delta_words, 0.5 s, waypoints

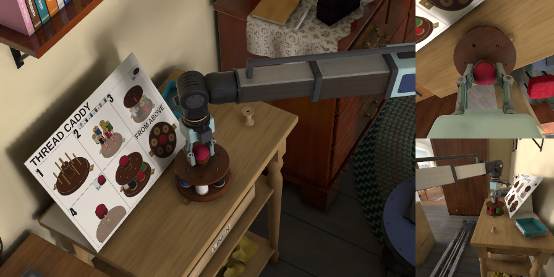R -109 1343 1113, 0 100 0, 85 0 53, 43. Camera 2207, -5 75 65, 100 7 0

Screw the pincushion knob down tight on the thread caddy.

R down 1 cw 40 close 6
